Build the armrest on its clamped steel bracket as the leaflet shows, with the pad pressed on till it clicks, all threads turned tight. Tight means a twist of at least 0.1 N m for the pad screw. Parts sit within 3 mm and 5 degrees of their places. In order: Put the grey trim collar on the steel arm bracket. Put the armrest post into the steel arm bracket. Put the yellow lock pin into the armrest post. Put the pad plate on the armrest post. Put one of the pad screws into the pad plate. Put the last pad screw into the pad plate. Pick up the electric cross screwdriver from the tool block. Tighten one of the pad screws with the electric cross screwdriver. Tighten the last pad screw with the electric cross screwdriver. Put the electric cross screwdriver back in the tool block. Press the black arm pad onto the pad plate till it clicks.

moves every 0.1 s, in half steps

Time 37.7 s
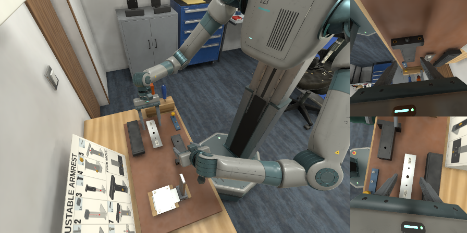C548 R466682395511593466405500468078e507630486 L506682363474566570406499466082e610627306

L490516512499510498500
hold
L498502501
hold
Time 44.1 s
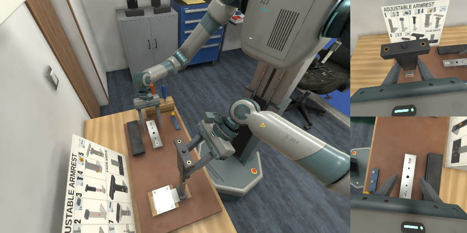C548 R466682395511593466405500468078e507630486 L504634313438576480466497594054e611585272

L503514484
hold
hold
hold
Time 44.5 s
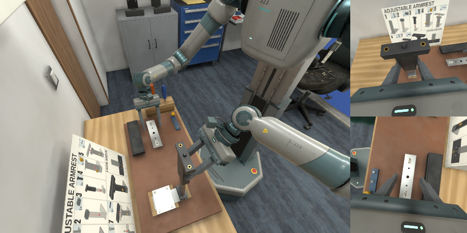C548 R466682394511593466405500468078e507630486 L504636311436574479468499595054e614585272

hold
hold
hold
L501496504
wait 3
L501498502
hold
hold
L501498502
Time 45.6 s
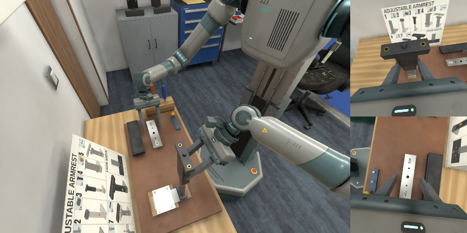C548 R466682394511593466405500468078e507630486 L504636311436574479468499595054e613585272

L501502502
L501508502
L501518502
L501534502
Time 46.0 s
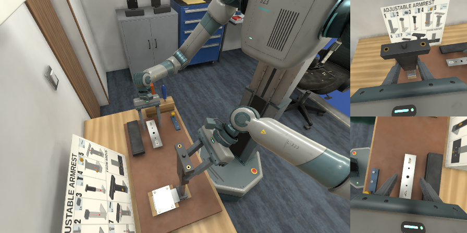C548 R466682395511593466405500468078e507630486 L504639311436574479468499595054e613586272

L501552502
L501578502
L501602502
L503620501
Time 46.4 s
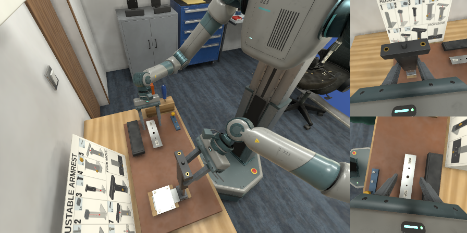C548 R466682395511593466405500468078e507630486 L504652311436574479468499595054e615592275

L503624501
L503610501
L503590501
L503560503
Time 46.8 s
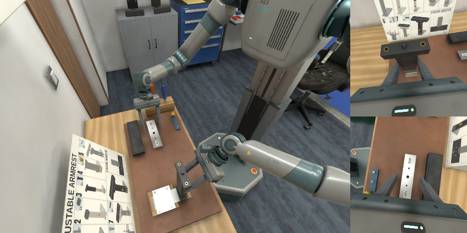C548 R466682394511593466405500468078e507630486 L504670311436574479468499595054e616600280

L503534503
hold
hold
hold
L503498501500500500516
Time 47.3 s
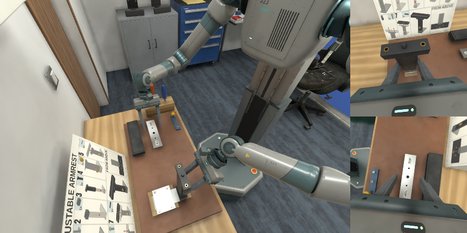C548 R466682394511593466405500468078e507630486 L504674311436574479468499595054e616602281

hold
hold
hold
L503496501
L512486504
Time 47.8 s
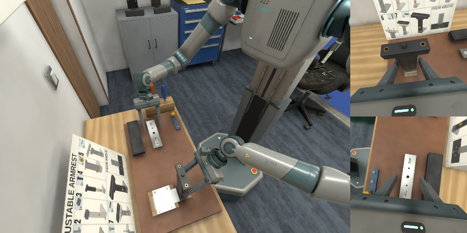C548 R466682395511593466405500468078e507630486 L504673311436574479468499595070e616602281

L524472508
L543448518
L557432528502498499500
L558430541509494497500
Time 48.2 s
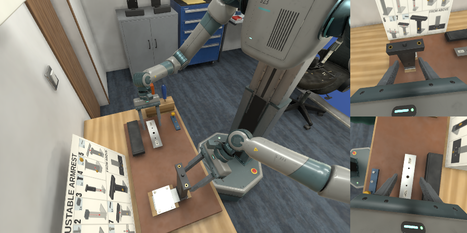C548 R466682394511593466405500468078e507630486 L511665314437574479468499595070e620600279

L548440549515486494500
L531460555524478491500
L516478560530472489481
L504490564536470487500
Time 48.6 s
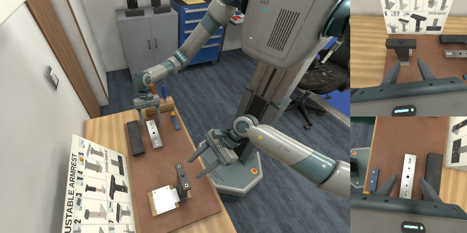C548 R466682395511593466405500468078e507630486 L516659323442580483456488589050e619600279

L500494570536468487500
L500496575538468486500
L498498582538468486500
L495498585538468486500
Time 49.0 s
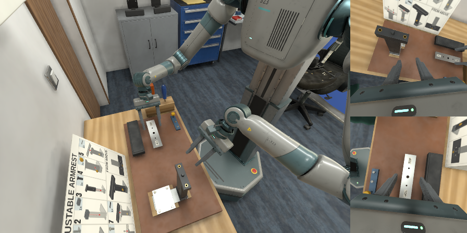C548 R466682395511593466405500468078e507630486 L515659333450586490441475577051e612605284

L493500590536468487500e451546552
L491502593536468487500
L491502597536466487500
L489502598536466487500
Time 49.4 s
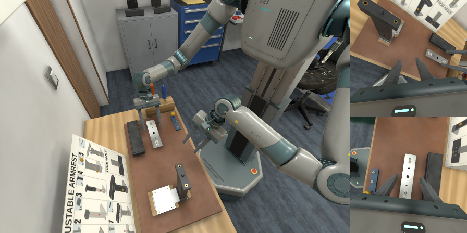C548 R466682395511593466405500468078e507630486 L513659348458591500426466559051e604612292

L488504600538466486500
L487506603538468488500
L485508604538468488500
L485510604536468489500
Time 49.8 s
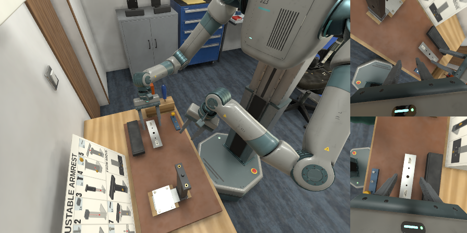C548 R466682395511593466405500468078e507630486 L510660367464592514414462533051e597620303

L485510604536468487500
L484510602536468489500
L483512600538468488500
L483514598538468488500e495546580
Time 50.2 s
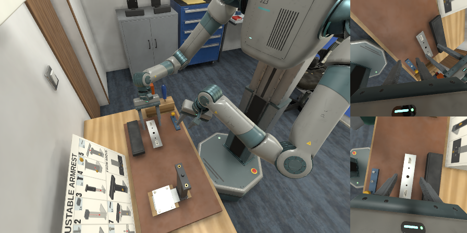C548 R466682395511593466405500468078e507630486 L507663384467591527407464508051e594627315

L482514596538468488500
L482516592536468489500
L481516588536466489500
L482518583536466489500
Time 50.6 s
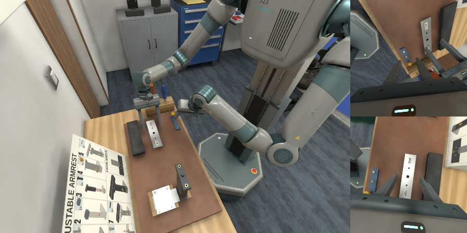C548 R466682395511593466405500468078e507630486 L504665397468587538405471487051e594634329

L480518580538466488500
L483520575538468488500
L482522568536468489500
L484524561536468487500
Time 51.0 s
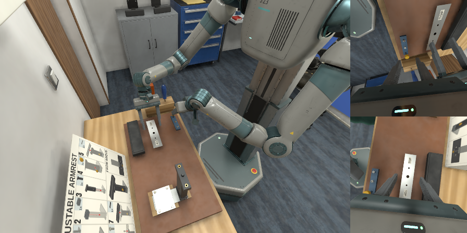C548 R466682395511593466405500468078e507630486 L500669411465579551409485461051e597639340

L484526555534468488500e530526570
L485528546531472491500
L487528539525478493500
L490524525516486496500
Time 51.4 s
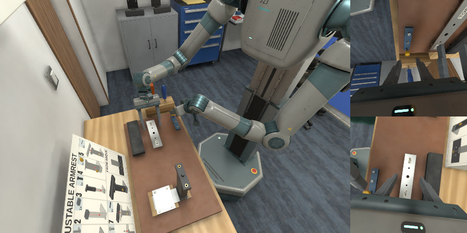C548 R466682395511593466405500468078e507630486 L498674419462572558416498447051e602643351

L495516515
hold
hold
hold
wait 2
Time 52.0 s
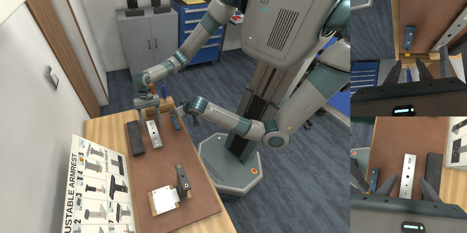C548 R466682395511593466405500468078e507630486 L497676420461571559417500445051e602644353

hold
L504498499
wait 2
L501506504
L497514510
L492530518
L486540526
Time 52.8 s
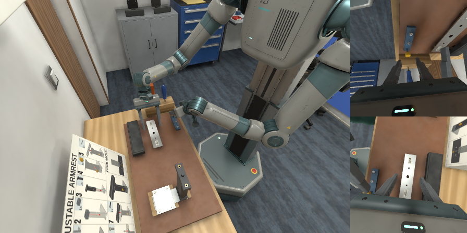C548 R466682395511593466405500468078e507630486 L497677421461571559416500445051e602644354

L484546527
L486542526
L490532519
L495520510
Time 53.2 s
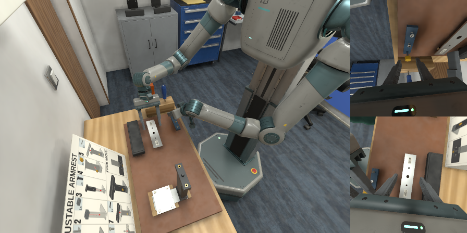C548 R466682395511593466405500468078e507630486 L493685426461571559416500445051e600644358

L498510505
hold
hold
hold
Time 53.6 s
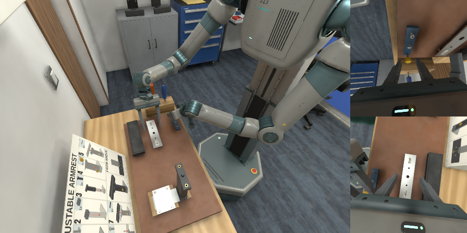C548 R466682395511593466405500468078e507630486 L493687427461571559417500445051e600644359

L503498501500500500460
L503498501500500500460
L503498501500500500460
L504498499500500500490
L504498499500500500490
L504498499502500499490
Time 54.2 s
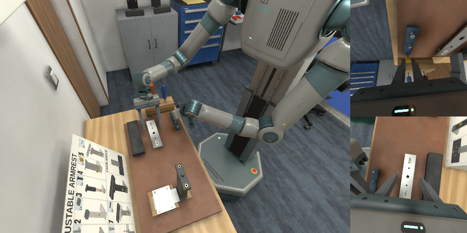C548 R466682395511593466405500468078e507630486 L493687427461571559417500445020e600644359

hold
hold
hold
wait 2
R503498497504500499500 L502490499
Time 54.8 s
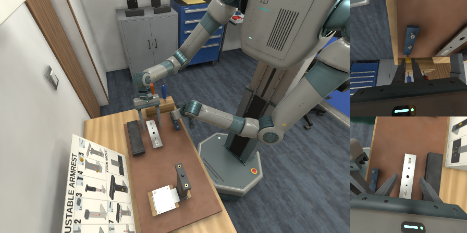C548 R466682395511593466405500468078e507630486 L493687427461571559417500445020e600644358

R502498495506500498500 L502480499498500501500
R503506490509500497500 L503466497497502503500
R505518490509500497500 L505454492492504507500
R508536486508500497500 L510452481485510512500
